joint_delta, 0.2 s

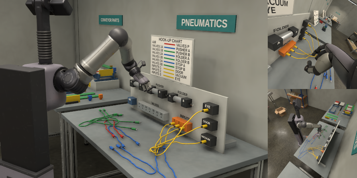R joints 152 33 14 109 101 84 -11, 457 -336 1093, 32 -21 -93, -55 -84 0, 12, tips 14 22 90, 14 57 92, 5 37 62, -8 34 56. Torso joints 825. Base. Camera -984 -1093 1488, 84 49 -23, 51 -86 1

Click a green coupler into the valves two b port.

R501501499501499500500501t500500500i500500500m500500500r500500500 B529553500
